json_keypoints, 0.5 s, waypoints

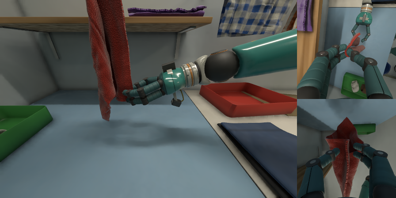R 462 49 170, 6 95 -31, -100 5 -3, 32, tips 0 -25 145, 12 24 146, -12 24 146. L 473 109 417, 30 -31 -90, -95 -12 -28, 0, tips 0 7 146, 12 -7 147, -12 -5 147. Base. Head 0 29. Camera 199 0 289, 88 0 -48, 0 -100 0
{"right": {"points": [454.6, -64.8, 206.8, 487.7, 47.7, 170.4, 435.9, 50.4, 168.7], "thumb": [0.0, -25.0, 145.4], "index": [11.5, 24.1, 146.3], "middle": [-11.5, 23.9, 146.1]}, "left": {"points": [436.3, 146.6, 525.2, 463.2, 107.8, 414.4, 482.3, 110.1, 420.0], "thumb": [0.0, 7.4, 146.4], "index": [11.5, -6.8, 147.2], "middle": [-11.5, -5.2, 147.5]}, "base": [0.0, 0.0, 0.000], "head": [-0.001, 0.501]}

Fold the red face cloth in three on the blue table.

{"right": {"points": [454.0, -58.1, 203.3, 487.1, 54.3, 166.8, 435.8, 57.1, 165.2], "thumb": [0.0, -24.7, 145.2], "index": [11.5, 24.2, 146.4], "middle": [-11.5, 23.5, 145.9]}, "left": {"points": [436.2, 146.5, 525.4, 463.1, 107.7, 414.6, 482.1, 110.0, 420.2], "thumb": [0.0, -2.2, 142.0], "index": [11.5, 0.5, 143.9], "middle": [-11.5, 3.0, 143.8]}, "base": [-0.1, 0.1, 0.000], "head": [0.000, 0.502]}
